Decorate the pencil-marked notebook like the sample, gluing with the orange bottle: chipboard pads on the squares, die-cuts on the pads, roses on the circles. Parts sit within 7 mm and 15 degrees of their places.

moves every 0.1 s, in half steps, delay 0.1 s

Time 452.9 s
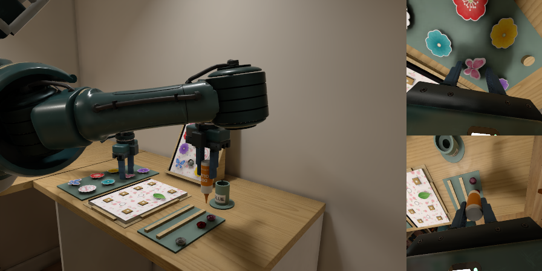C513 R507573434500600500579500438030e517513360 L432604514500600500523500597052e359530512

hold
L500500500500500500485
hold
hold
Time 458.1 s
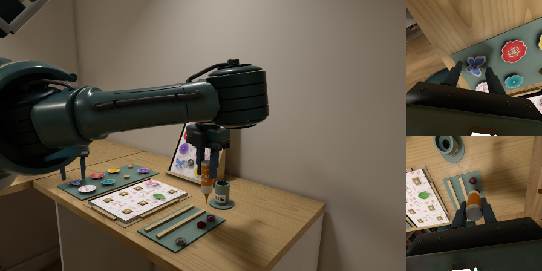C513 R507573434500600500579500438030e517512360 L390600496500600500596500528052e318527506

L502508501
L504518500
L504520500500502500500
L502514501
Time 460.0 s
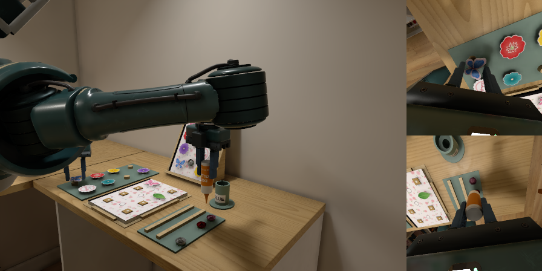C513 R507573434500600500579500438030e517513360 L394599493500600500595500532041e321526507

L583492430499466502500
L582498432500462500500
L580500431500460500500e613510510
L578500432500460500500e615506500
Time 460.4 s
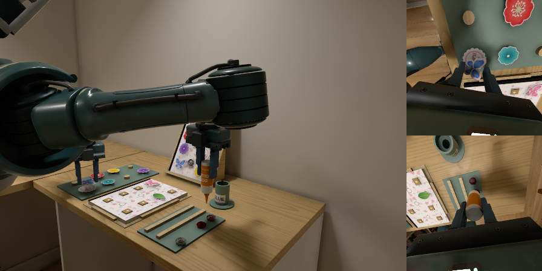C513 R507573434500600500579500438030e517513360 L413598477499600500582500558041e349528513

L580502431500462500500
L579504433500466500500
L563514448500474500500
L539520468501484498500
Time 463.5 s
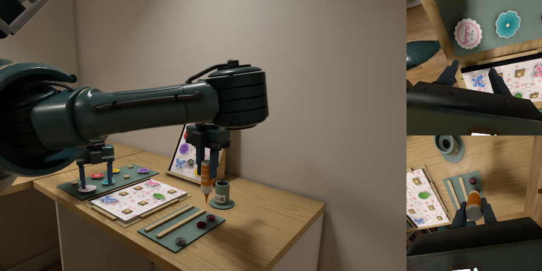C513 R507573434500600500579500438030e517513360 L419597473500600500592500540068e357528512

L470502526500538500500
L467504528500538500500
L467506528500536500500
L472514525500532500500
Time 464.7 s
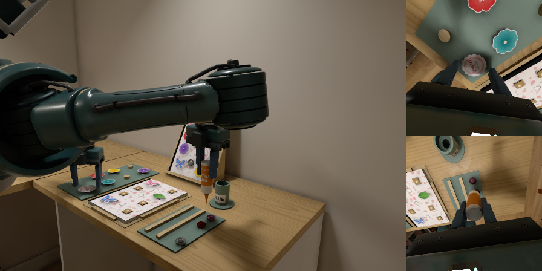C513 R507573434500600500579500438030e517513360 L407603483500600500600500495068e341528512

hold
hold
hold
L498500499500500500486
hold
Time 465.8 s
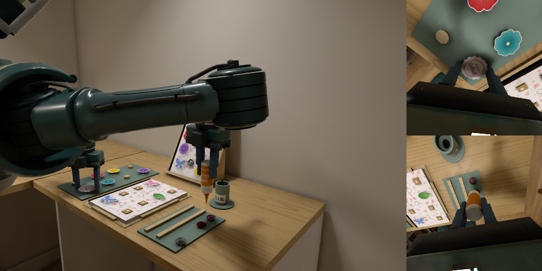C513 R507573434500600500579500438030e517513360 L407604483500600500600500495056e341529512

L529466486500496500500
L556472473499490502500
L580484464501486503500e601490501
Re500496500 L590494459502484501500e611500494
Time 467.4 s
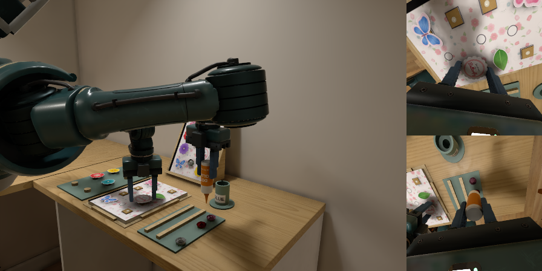C513 R507573434500600500579500438030e517512360 L459601459499600500595501530056e397532497

hold
L500506500499498497500
L500518500499496497500
L497520501500496500500
L500512500
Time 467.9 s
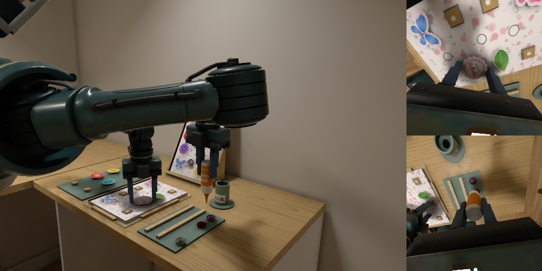C513 R507573434500600500579500438030e517512360 L459603459500600500595500531056e396533497

hold
hold
L500502500500500500510
hold
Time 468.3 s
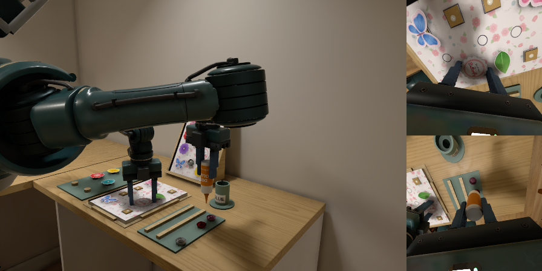C513 R507573434500600500579500438030e517512360 L459604459500600500595500532058e396533497

hold
L498498499
L498482506
L496464520500504500500
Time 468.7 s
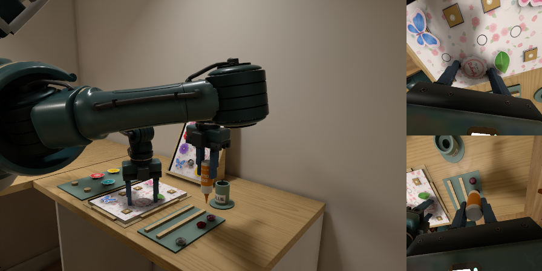C513 R507573434500600500579500438030e517512360 L459602459500600500595500532066e396533497

L491466555500516500500
L484476586500526500500
L481488605500532500500
L480496606500536500500
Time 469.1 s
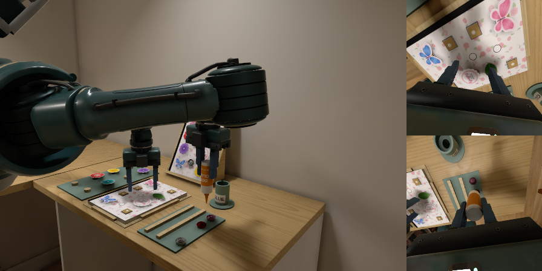C513 R507573434500600500579500438030e517512360 L456597472500600500598500519066e390530501

L480500602500538500500
L481500598500538500500
L482500596500538500500
L482502596500538500500
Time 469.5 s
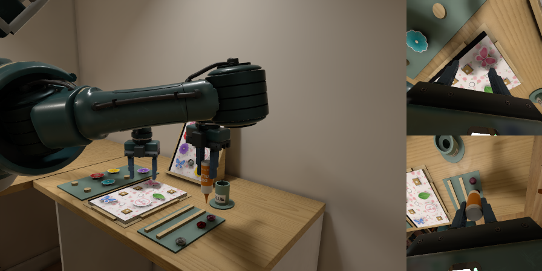C513 R507573434500600500579500438030e517512360 L452597494500600500600500492066e380529507

L481502598503538499500
L480500600503538499500
L481502605502536501500
L482506601500532500500
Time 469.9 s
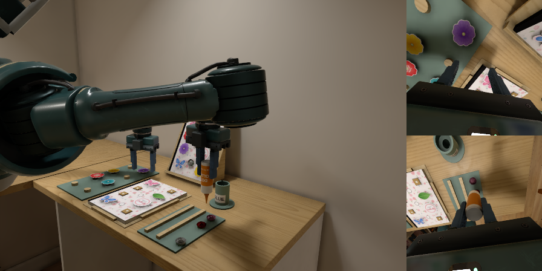C513 R507573434500600500579500438030e517512360 L448597515500600500594500465066e374529509

L487514575500524500500
L492520546503516499500
L496516520
L498506506500502500500
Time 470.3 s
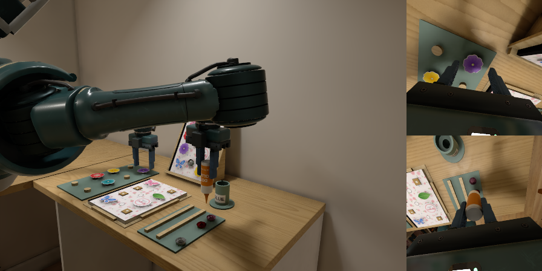C513 R507573434500600500579500438030e517512360 L445600529500600500587500451066e374531509

L500500500
hold
L501502498502500501491
L499510497
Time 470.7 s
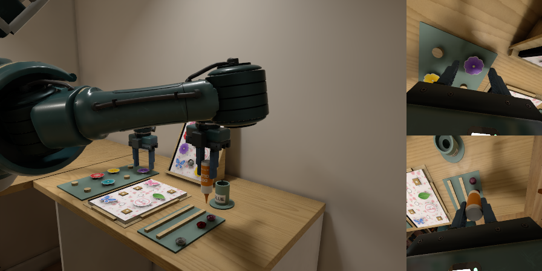C513 R507573434500600500579500438030e517512360 L445600530500600500587500451065e374531509

L499516497
L498518499
L500512500
L500508500
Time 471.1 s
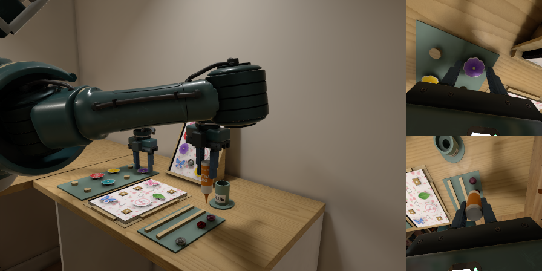C513 R507573434500600500579500438030e517512360 L444604529500600500587500451057e374532508

hold
hold
hold
L500498500500500500486
hold
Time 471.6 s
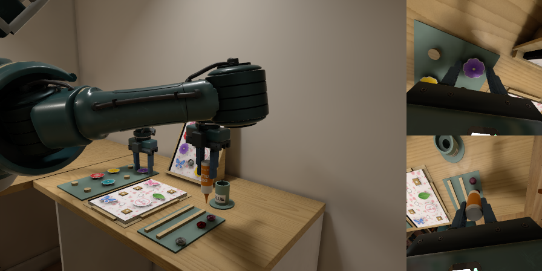C513 R507573434500600500579500438030e517512360 L444604529500600500587500451057e374533508

hold
hold
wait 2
L500492496
L498474488500502500500
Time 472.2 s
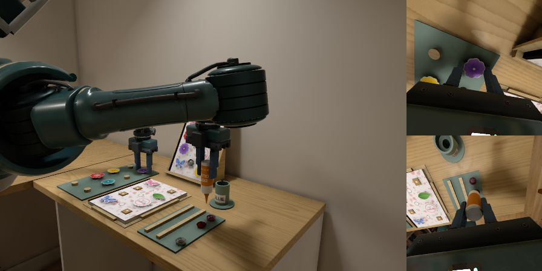C513 R507573434500600500579500438030e517512360 L444604529500600500587500451046e374533508

L497466466500510500500
L495472433498522499500
L492484408498530499500
L492494404500534500500
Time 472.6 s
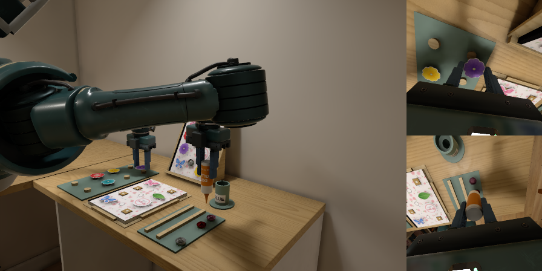C513 R507573434500600500579500438030e517512360 L444599522500600500583500444046e371530510

L492498408500534500500e495488502
L493500413499536502500
L493500413499536502500
L493502411498536499500
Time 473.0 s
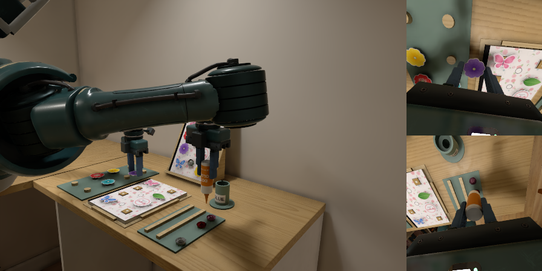C513 R507573434500600500579500438030e517512360 L442598500500600501563501423046e370528510

L492502408498534499500
L491504406499532502500
L494508420499528502500
L495518444500520500500
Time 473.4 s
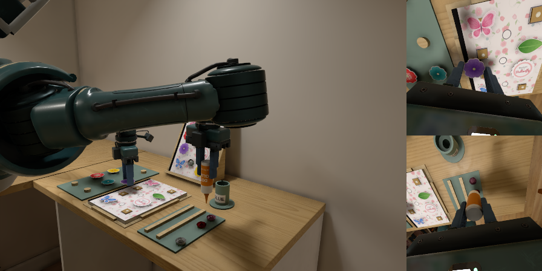C513 R507573434500600500579500438030e517512360 L441598480500600501542501409046e375528509

L498518469498510499500
L498510488
L501502498
hold
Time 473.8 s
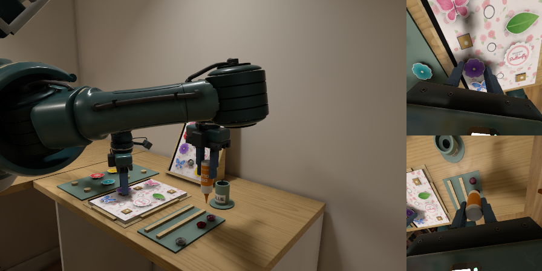C513 R507573434500600500579500438030e517512360 L441601474500600500536500407046e376530508

hold
L498512499
L497522501
L497518501
hold
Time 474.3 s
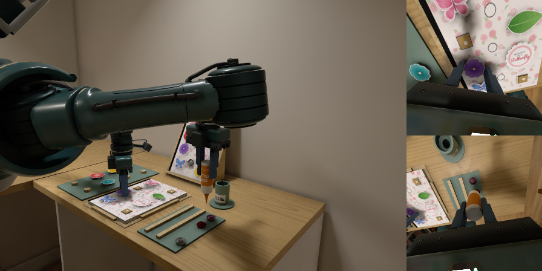C513 R507573434500600500579500438030e517512360 L440603474500600500536500407046e376531508

L500504500
hold
L500504500500502500510
L500502500
hold
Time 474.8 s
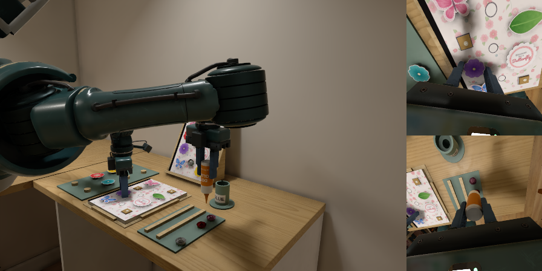C513 R507573434500600500579500438030e517512360 L440604474500600500536500407046e376531508

hold
L499498502
L497486503500498500500
L492472510
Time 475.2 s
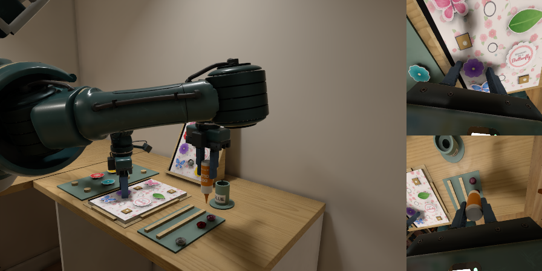C513 R507573434500600500579500438030e517512360 L440603475500600500536500407056e375531508

L474468531500494500500
L455472551500490500500
L443484565500488500500
L439494570500486500500
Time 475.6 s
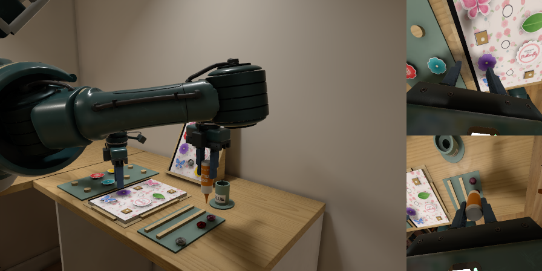C513 R507573434500600500579500438030e517512360 L433597482500600500541500409056e368528511

L440502568500486500500
L444506561500486500500
L459516546e454500501
L476520527501494503500e478502500
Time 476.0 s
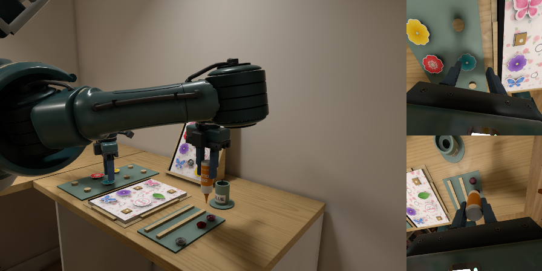C513 R507573434500600500579500438030e517512360 L420599496501600500550499413056e349527513

L491514511e496498500
hold
hold
R500498500
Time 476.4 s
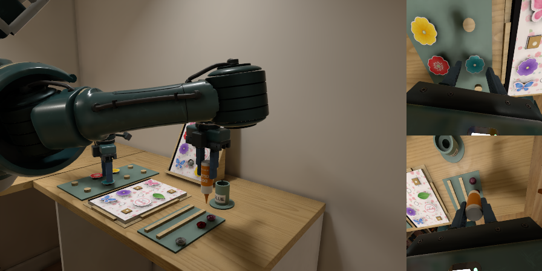C513 R507573434500600500579500438030e517512360 L419600498500600500551500414056e348527513

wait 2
L502510501
L504518502
L504518502
L502512501
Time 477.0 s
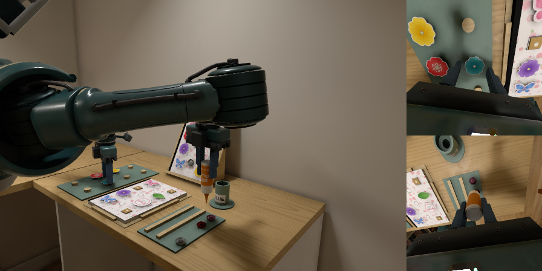C513 R507573434500600500579500438030e517512360 L420603498499600500551501414056e349528513

L500508500
hold
hold
hold
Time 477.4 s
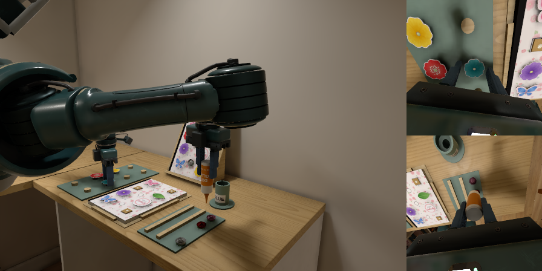C513 R507573434500600500579500438030e517512360 L420604498499600500551501414056e349529513

L500500500501500498485
hold
hold
hold
hold
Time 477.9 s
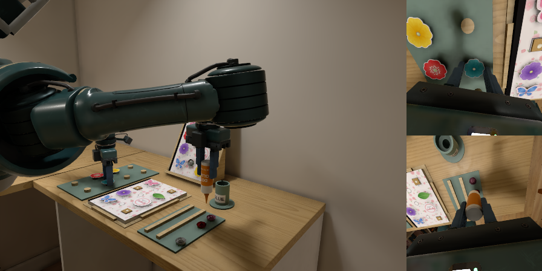C513 R507573434500600500579500438030e517512360 L420604498500600501551500414044e349529513

hold
L505490498
L512472496
L535464488500504500500
L567472478499506502500
L592486471499506502500
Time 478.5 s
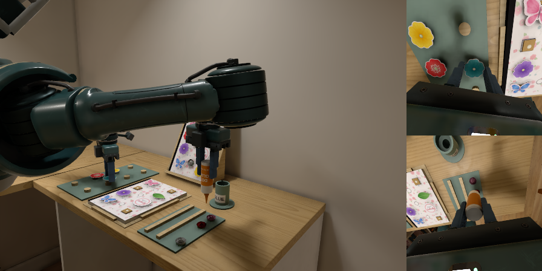C513 R507573434500600500579500438030e517512360 L423599497500600501550500413044e352527513

L600496468500508500500
L602500468501510498500
L602500466501510498500
L602500466500508500500
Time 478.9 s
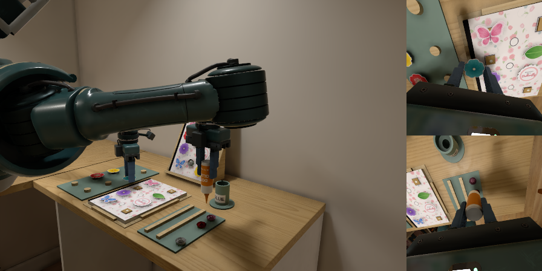C513 R507573434500600500579500438030e517512360 L444598491500600500545500411044e373528509

L602498468500508500500
L602500468501508498500
L599504469501508498500
L584510474501508498500
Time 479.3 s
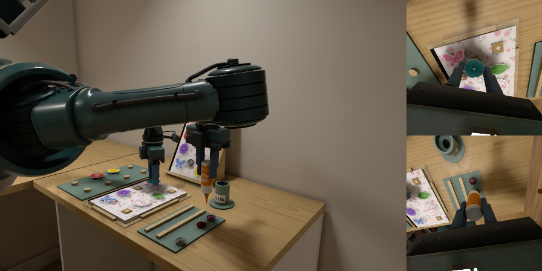C513 R507573434500600500579500438030e517512360 L465598484499600500539500408044e394530499

L556516484
L529518492501502498500
L512510498
hold
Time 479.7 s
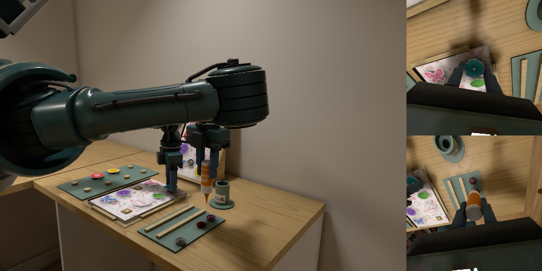C513 R507573434500600500579500438030e517512360 L479601480499600500536500407044e406533489

hold
hold
L499512502
L499524502
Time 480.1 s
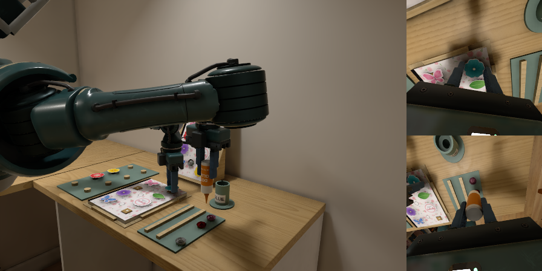C513 R507573434500600500579500438030e517512360 L479602480500600500536500407044e406533489

L497520501
hold
hold
L498502499500500500513
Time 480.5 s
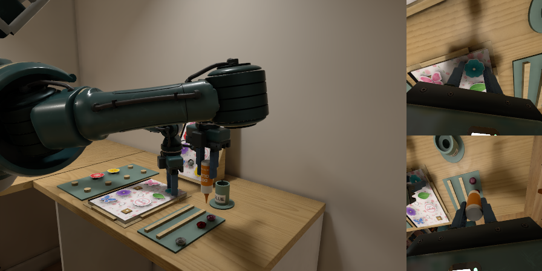C513 R507573434500600500579500438030e517512360 L479604480500600500536500407044e406534489

hold
L500500500
L498496504
L493480506
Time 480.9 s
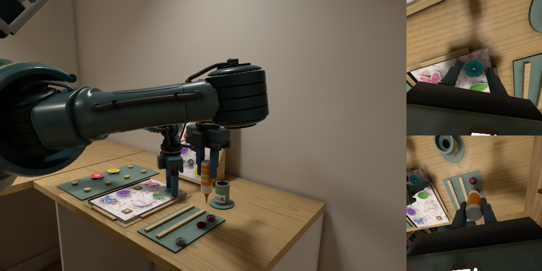C513 R507573434500600500579500438030e517512360 L479604480500600500536500407057e405534489

L482466512500498500500
L454466533500492500500
L425478556500488500500
L410490567497484501500
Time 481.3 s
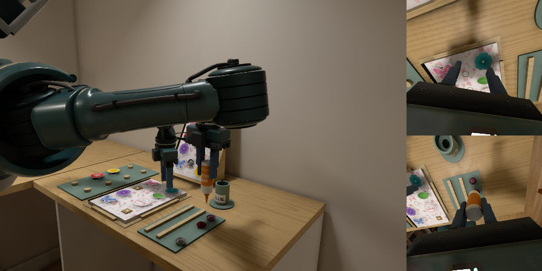C513 R507573434500600500579500438030e517512360 L469597487501600501541500409057e396530498

L410496567497484501500
L410500567500482500500
L407500568502480501500
L407500568499480502500e409488532
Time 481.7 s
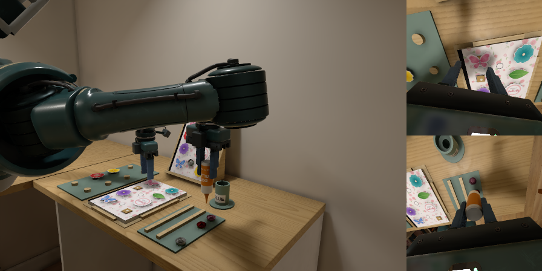C513 R507573434500600500579500438030e517512360 L452597499501600500551500414057e381529506

L409500569499480502500e412490524
L409502569499480502500e408494518
L409502569500482500500e410496513
L410502567500484500500e417496507
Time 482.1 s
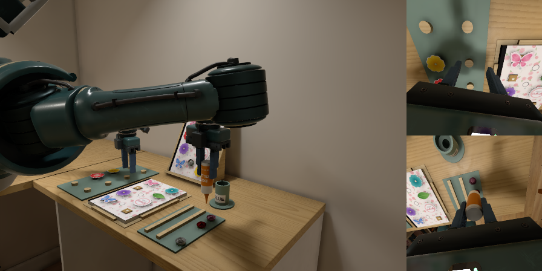C513 R507574434500600500579500438030e517512360 L432597514500600500563500422057e361527512

L416504563500486500500e426498502
L435514547499488502500
L460522529
L481518514
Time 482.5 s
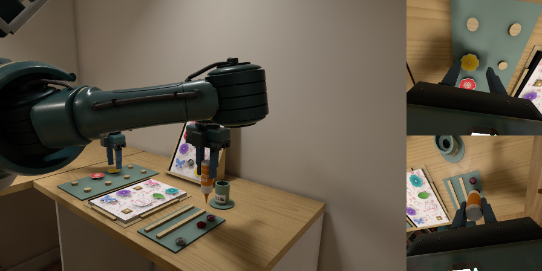C513 R507573434500600500579500438030e517512360 L416599525500600500570500429057e345527512

L494506504500498500500
L500500500
hold
L502502501
L501514498
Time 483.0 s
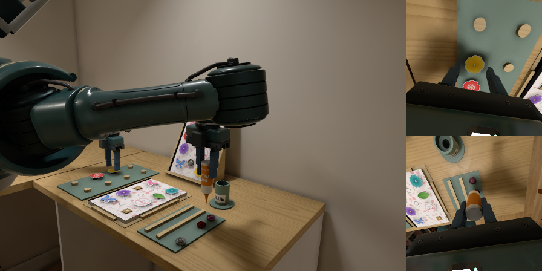C513 R507573434500600500579500438030e517512360 L415600526500600500571500429057e344528512

L501524498
L500520500
hold
hold
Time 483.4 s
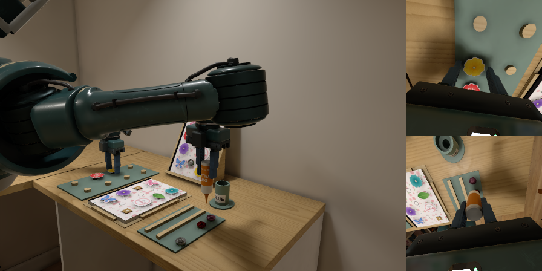C513 R507573434500600500579500438030e517512360 L415604526500600500571500429057e344530512

hold
hold
L500500500502500501486
hold
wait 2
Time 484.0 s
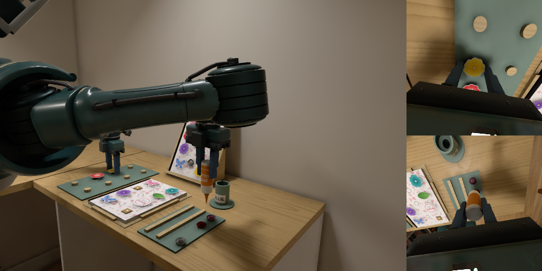C513 R507573434500600500579500438030e517512360 L415604526500600500571501429045e344530512

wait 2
L501496498
L504480491
L509466478
L521468448
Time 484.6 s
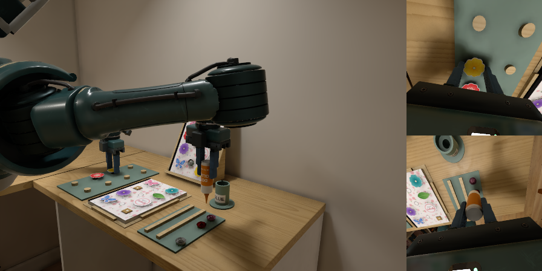C513 R507573434500600500579500438030e517512360 L415603525500600500571500429045e344529512

L534480417
L539492399
L542498398e545496501
L543500396498500499500e555498499
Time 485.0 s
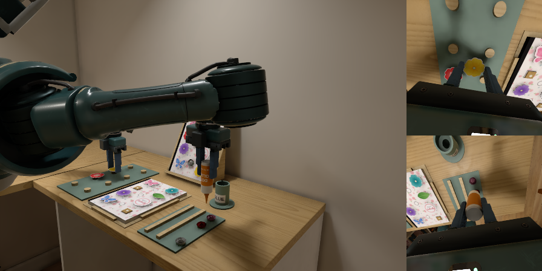C513 R507573434500600500579500438030e517512360 L422598510500600501571501429045e349527513

L543500396e562500495
L543500396
L543502396
L543500396
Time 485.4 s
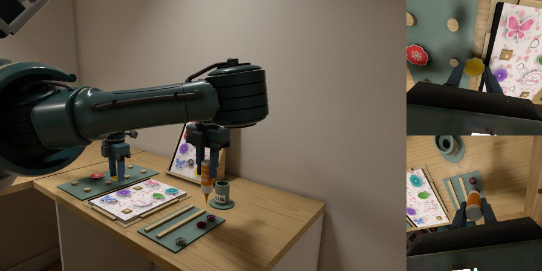C513 R507573434500600500579500438030e517512360 L431598488500600501571500429045e362527512

L543498396
L543500396
L542502398
L541502400499498502500
